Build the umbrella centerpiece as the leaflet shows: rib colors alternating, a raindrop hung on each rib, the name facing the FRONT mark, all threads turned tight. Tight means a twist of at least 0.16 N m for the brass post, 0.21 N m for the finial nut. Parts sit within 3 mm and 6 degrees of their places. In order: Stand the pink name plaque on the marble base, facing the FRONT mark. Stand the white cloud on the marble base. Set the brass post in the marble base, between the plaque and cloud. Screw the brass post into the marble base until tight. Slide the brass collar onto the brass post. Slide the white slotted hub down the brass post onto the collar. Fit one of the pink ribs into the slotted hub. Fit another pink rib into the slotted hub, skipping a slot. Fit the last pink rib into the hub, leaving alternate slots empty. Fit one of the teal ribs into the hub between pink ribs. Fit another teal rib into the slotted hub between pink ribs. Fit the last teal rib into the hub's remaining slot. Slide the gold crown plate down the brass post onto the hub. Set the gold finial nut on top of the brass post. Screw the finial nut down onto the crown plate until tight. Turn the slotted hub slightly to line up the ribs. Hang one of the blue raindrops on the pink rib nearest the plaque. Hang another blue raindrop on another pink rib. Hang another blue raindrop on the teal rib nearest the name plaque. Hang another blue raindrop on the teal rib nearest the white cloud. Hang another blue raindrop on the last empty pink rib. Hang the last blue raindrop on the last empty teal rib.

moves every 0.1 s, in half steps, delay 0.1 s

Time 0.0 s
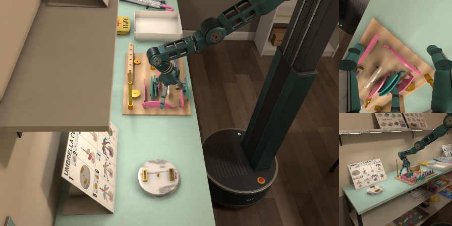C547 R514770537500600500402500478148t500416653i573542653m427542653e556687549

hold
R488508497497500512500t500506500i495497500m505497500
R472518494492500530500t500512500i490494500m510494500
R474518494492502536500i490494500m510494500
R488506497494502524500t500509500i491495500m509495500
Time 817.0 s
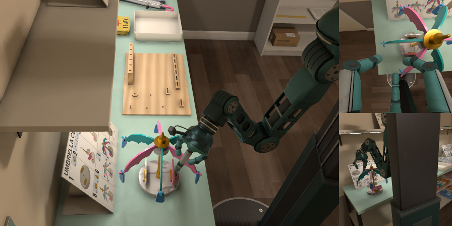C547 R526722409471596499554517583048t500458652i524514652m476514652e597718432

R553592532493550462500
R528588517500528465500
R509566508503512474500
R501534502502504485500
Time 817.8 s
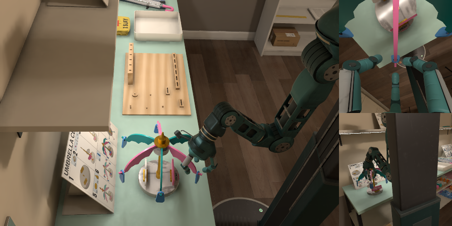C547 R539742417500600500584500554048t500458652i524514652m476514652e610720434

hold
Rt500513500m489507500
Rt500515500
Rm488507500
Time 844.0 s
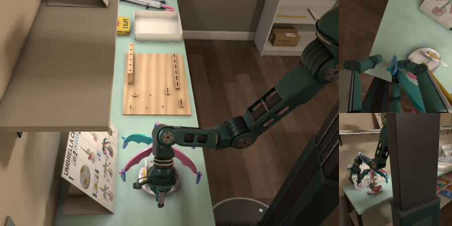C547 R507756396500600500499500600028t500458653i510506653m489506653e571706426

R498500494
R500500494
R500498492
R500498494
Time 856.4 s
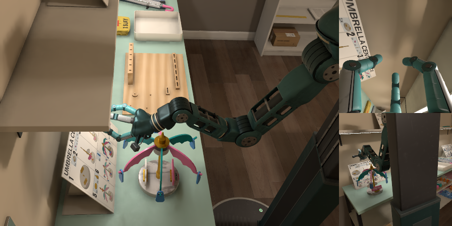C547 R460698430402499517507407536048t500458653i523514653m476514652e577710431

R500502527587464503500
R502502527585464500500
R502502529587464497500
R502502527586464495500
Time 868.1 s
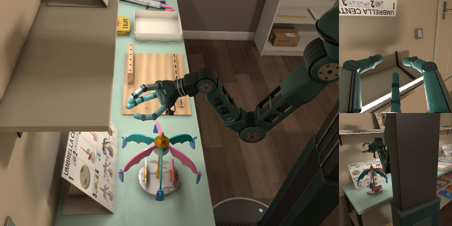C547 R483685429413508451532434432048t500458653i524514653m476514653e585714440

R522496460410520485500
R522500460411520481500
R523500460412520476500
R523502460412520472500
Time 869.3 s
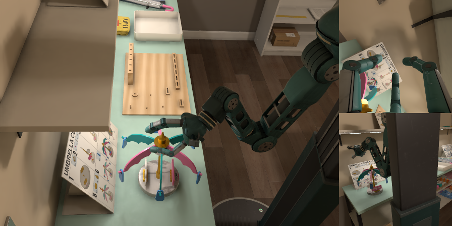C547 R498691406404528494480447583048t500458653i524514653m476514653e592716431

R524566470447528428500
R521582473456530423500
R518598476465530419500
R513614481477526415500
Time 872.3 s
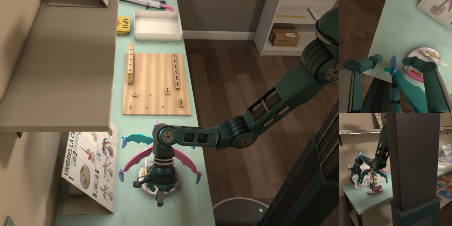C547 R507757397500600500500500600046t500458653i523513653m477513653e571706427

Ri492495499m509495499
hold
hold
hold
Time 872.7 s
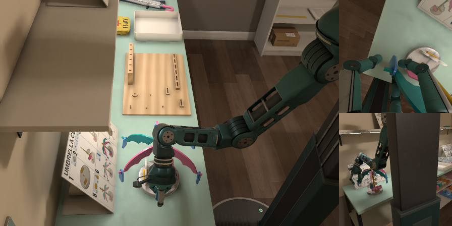C547 R507757397500600500500500600030t500458653i513507653m488507653e571706427

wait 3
R501500498
R501500496
R501500496
R499498496
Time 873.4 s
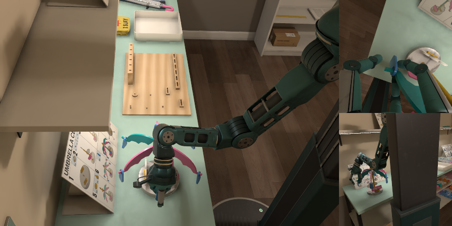C547 R507757397500600500500500600028t500458653i511506653m490506652e572706427

hold
R499498498
R501500498
hold
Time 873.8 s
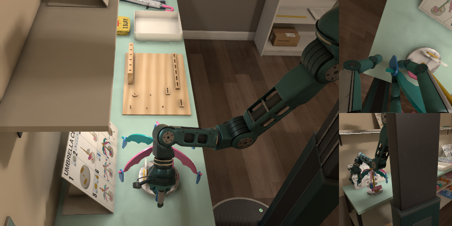C547 R507757396500600500501500600028t500458653i511506653m490506652e571706426

R501500498
hold
R499498496
R499498496
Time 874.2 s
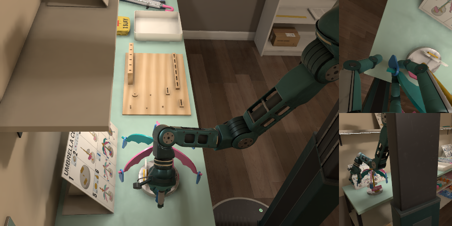C547 R507757396500600500501500600028t500458653i511506653m490506652e571706426

hold
R501500498
hold
R501500498
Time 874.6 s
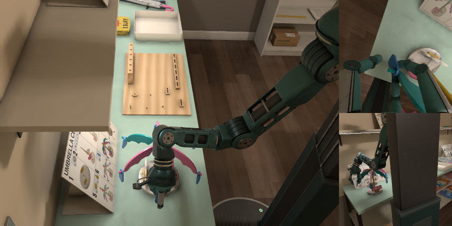C547 R507756395500600500501500600028t500458653i511506653m490506652e571706426

R499498496
hold
R499498498
R501500498
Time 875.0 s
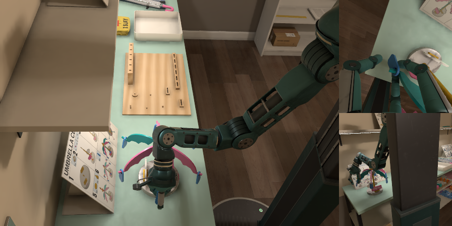C547 R507756394500600500500500600028t500458653i511506653m490506652e571706426

hold
R499500498
hold
hold
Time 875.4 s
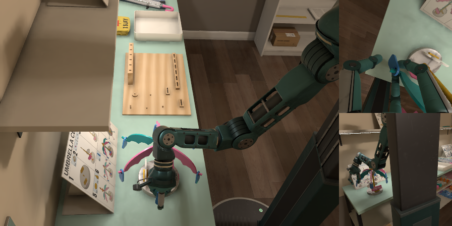C547 R507756394500600500500500600028t500458653i511506653m490506652e571706426

hold
R501500502
hold
R501500504
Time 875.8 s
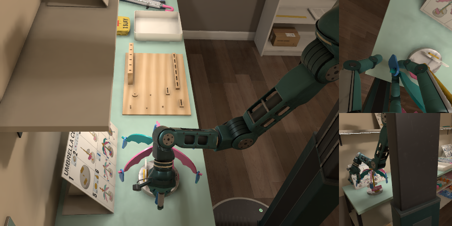C547 R507756394500600500500500600028t500458653i511506653m490506652e571706425

R499500504
R499500504
R501500504
R501500504
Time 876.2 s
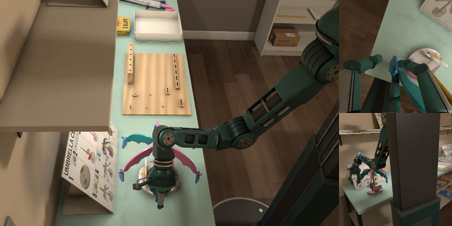C547 R507756395500600500501500600028t500458653i511506653m490506652e571706426

R501502504
R499500504
hold
R500500500
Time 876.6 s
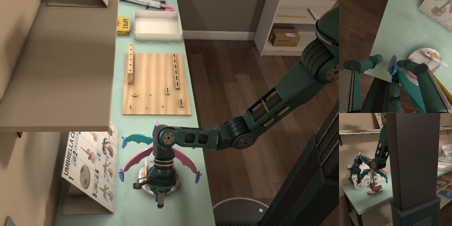C547 R507756396500600500500500600028t500458653i511506653m490506652e571706426

hold
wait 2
Ri508505499m492505499
hold
Ri509505500m491505500
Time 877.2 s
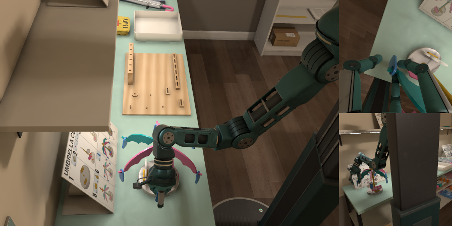C547 R507756396500600500500500600032t500458653i514508652m487507652e571706426

Ri508505501m491505501
hold
hold
hold
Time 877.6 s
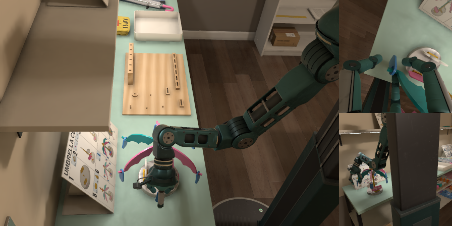C547 R507756396500600500500500600046t500458653i523513652m477513652e571706426

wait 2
R500486500
R500468500
R500442500
R500422500499500502500
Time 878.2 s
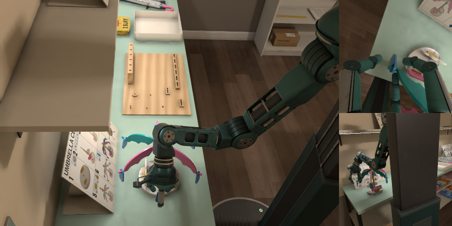C547 R507753396499600500500500600048t500458653i524514653m476514652e571706426

R501400502497500518500
R502384506493502533500
R502376514491504547500
R499374525489508553500
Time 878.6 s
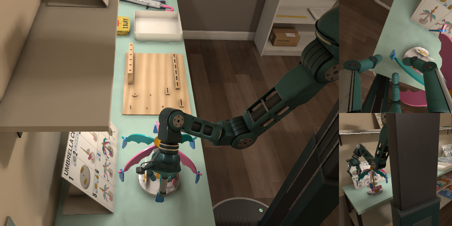C547 R506734396488599498501503600048t500458653i524514653m476514652e572707427

R494380543491516553500
R485390561491524547500
R477408584492530536500
R474428602491536526500
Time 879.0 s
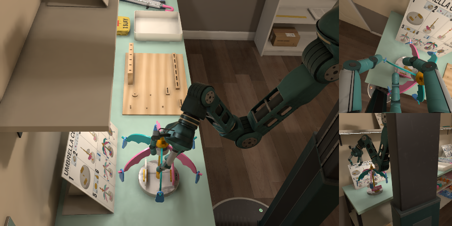C547 R504709404453588494508511599048t500458653i524514653m476514652e577710430

R477454618492542517500
R481476627492544509500
R489496631492544502500
R495510629491544498500
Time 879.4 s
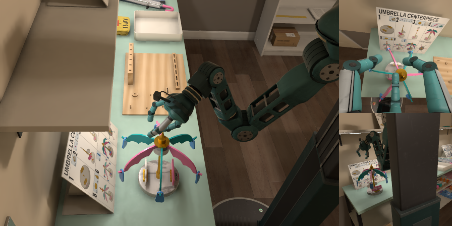C547 R499698427441581504533520592048t500458653i524514653m476514652e576710438

R502528627491544492500
R507546621490542486500
R511568607487538479500
R513588592485532471500
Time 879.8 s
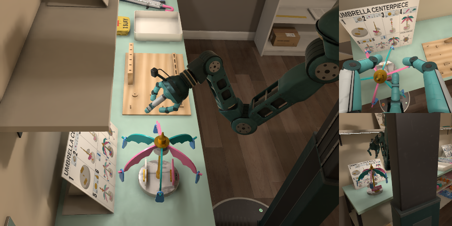C547 R500703453448584515560523577048t500458653i524514653m476514652e579710447

R511604572483524463500
R505614553482518460500
R501616533481512458500
R500608521481508458500
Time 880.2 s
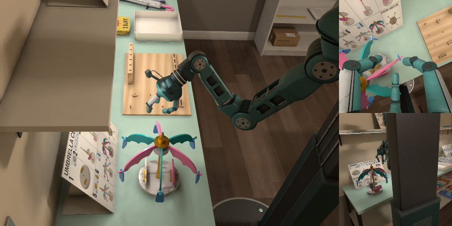C547 R502724469473596511578515561048t500458653i524514653m476514652e581710452

R498578509485504465500
R499548502489500476500
R500522500495500489500
R502508499
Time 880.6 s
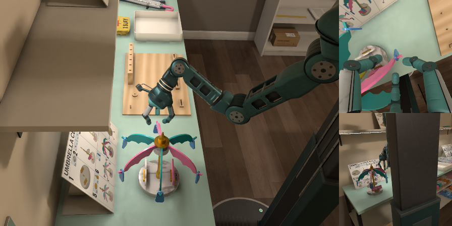C547 R503741471498600500582501558048t500458653i524514653m476514652e575706455

hold
hold
Rt500510500i511506500
Rt500515500
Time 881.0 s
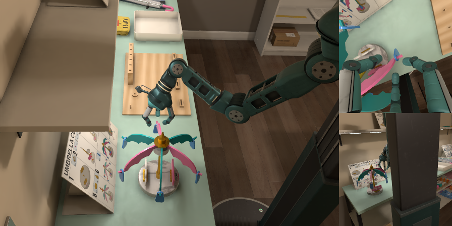C547 R503742471499600500582501557048t500458653i524514653m476514652e575706455

Ri511507500
hold
hold
Ri502501500
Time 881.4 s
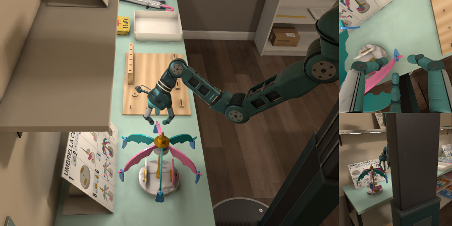C547 R503743471499600500582501557047t500472653i535520653m476514652e575706455

hold
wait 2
R499508498499498498500
R497516497499496498500
R497520497
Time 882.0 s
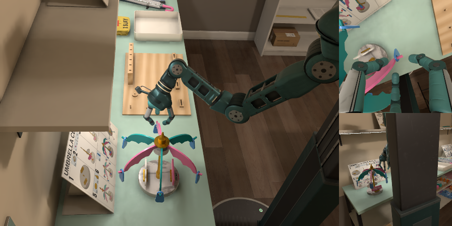C547 R503744471500600500581500558048t500473653i537521653m476514652e575706455

R498520499
R500528500
R502536499
R502540499
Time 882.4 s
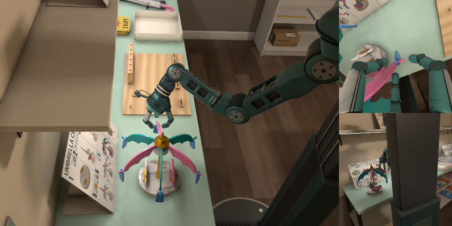C547 R503749471500600500581500559048t500473653i537521653m476514652e575706455

R500538500
R500530500
R500520500
R500510500
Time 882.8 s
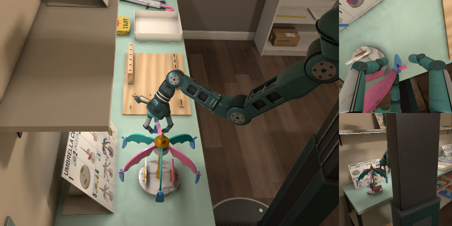C547 R503756471500600500581500559048t500473653i537521653m476514652e576707454

hold
hold
hold
R500500500t500513501m508496502
hold
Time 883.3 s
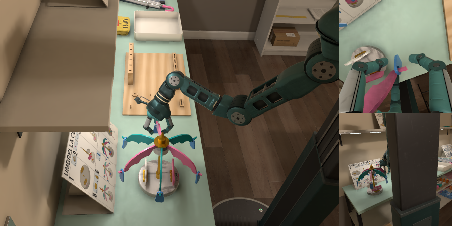C547 R503756471500600500581500559048t500473653i537521653m476514652e576707454

Rt500513500m508495501
Rt500506499m509495499
Rm507496498
hold
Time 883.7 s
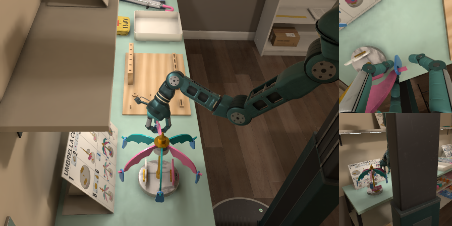C547 R503757471500600500581500559031t500487653i537521653m486508654e576707454

hold
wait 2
R501500502
R500500506
R500500508
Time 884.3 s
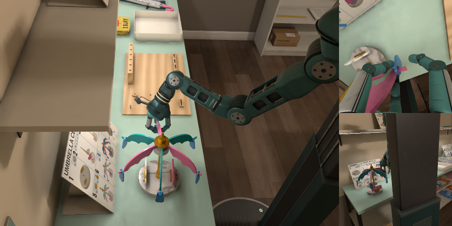C547 R503757471500600500581500559028t500487653i537521653m489506652e576707454

R500500506
R500498506
R498496507
R498496507
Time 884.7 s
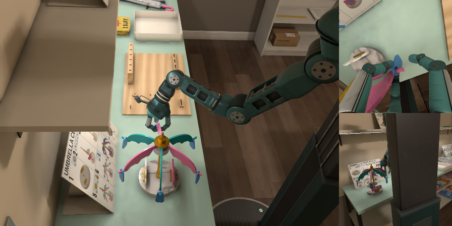C547 R503756472500600500581500559028t500487653i537521653m489506652e576707455

R500498506
hold
hold
hold
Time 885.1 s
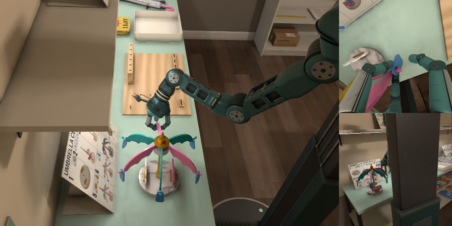C547 R503756473500600500581500559028t500487653i537521653m489506652e576707455

hold
hold
hold
hold
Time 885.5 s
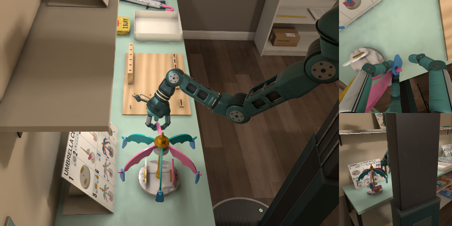C547 R503756473500600500581500559028t500487653i537521653m489506652e576707455

R499500498
hold
R501500496
hold
R501500496
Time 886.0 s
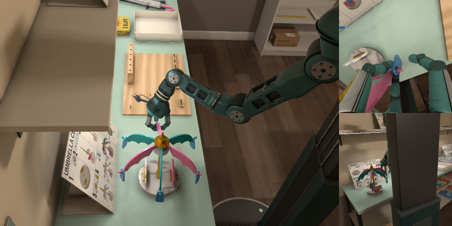C547 R502756473500600500581500559028t500487653i537521653m489506652e576707455

hold
R501500496
R501500496
hold
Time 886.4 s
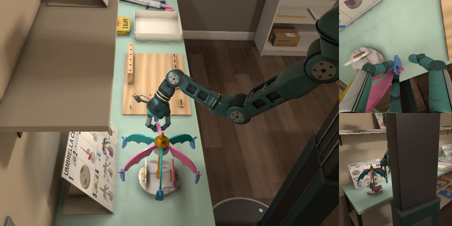C547 R503756472500600500581500559028t500487653i537521653m489506652e576707455

R499500498
hold
hold
Rt500489500m491505500
Rt500487499m492505499
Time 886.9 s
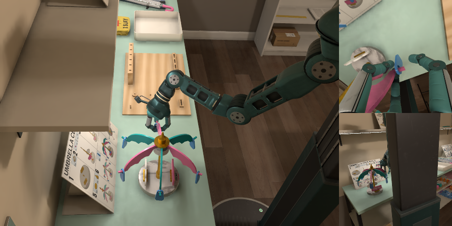C547 R503756472500600500581500559028t500487653i537521653m489506652e576707455

Rt500487500m492505500
Rt500493500m492505501
Rm494504501
hold
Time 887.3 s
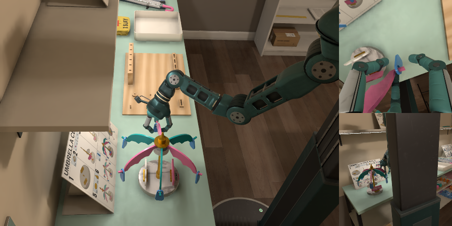C547 R503756472500600500581500559045t500473653i537521653m480512652e576707455

hold
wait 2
R500486500
R500470500
R498446501
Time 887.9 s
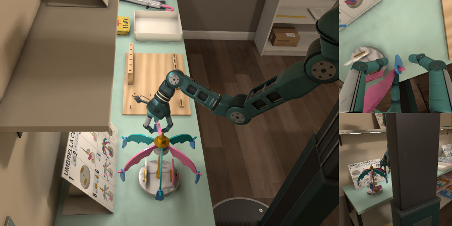C547 R503755472500600500581500559048t500473653i537521653m476514653e576707455

R500428500501500502500
R499406498505500511500
R501394496511500524500
R493384483515502535500
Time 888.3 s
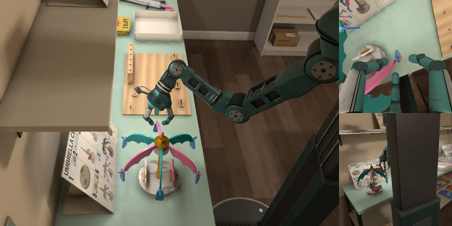C547 R502741472497600501581502559048t500473653i537521653m476514653e575706455

R483384470517504543500
R464396448511504543500
R449418427502506535500
R435446407495506525500
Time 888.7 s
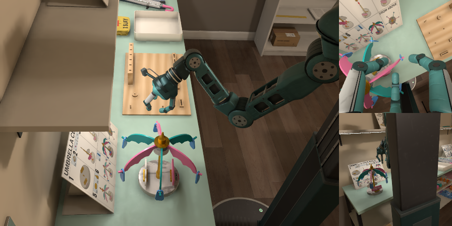C547 R498718466470595511579518558048t500473653i537521653m476514653e577708451

R431474395490506515500
R435498388486504508500
R443512386484502503500
R452530387484502496500
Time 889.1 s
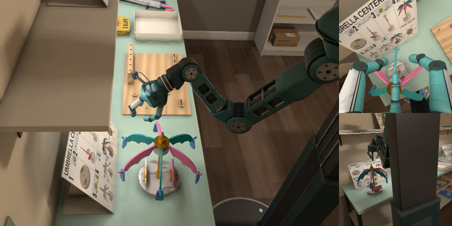C547 R485711446459591507579532553048t500473653i537521653m476514653e572707443

R457548392486502489500
R465574404490500480500
R472592421493500471500
R482604447499500461500
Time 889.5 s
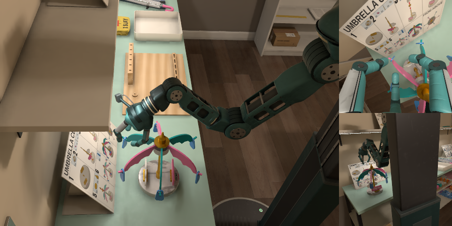C547 R476720424466594499582530549048t500473653i537521653m476514653e567704434

R488602468501500456500
R495578489503500462500
R497546497502500472500
R501520502500500485500
